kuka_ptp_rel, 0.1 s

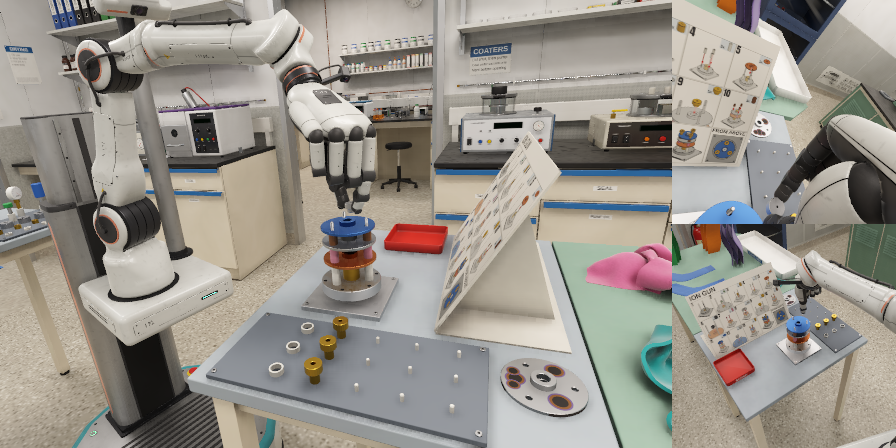R joints -20 5 91 -43 64 27, 654 146 200, 2 -1 -100, 96 -26 2, 6, tips 22 47 176, 22 85 178, 9 64 89, -15 61 80, -31 59 72. Torso joints 378. Base. Camera 1050 -327 373, -64 70 -33, 75 65 -7

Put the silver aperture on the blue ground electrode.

PTP_REL {A1 -0.97, A2 -0.94, A3 1.76, A4 0.14, A5 -0.94, A6 0.32}
GRIP(0.0)
